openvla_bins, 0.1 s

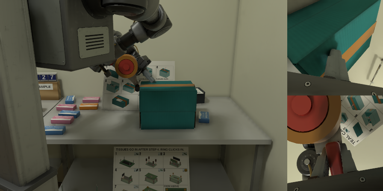R -161 -166 1223, 32 -5 95, -57 79 24, 22. L 43 -80 1303, 63 76 -16, 58 -59 -56, 0. Base. Camera 517, -1 -96 -30

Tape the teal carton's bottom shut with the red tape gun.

129 135 130 128 128 128 0 128 128 128 128 128 128 0 128 128 128
